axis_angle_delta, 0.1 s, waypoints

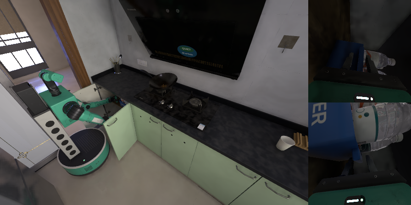R 818 -95 487, 80 60 0, 0 0 100, 40. L 814 123 483, 80 -60 0, -1 0 100, 40. Base. Camera -107 -1328 1687, 59 51 -63, 64 -77 -3

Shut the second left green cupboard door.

right position: -3.7 -1.8 0.1; rotation: 0.50 -0.70 -0.52 0.8
left position: -3.3 2.5 1.0; rotation: -0.21 0.71 -0.68 0.6
base: 0.0 0.0 0.0
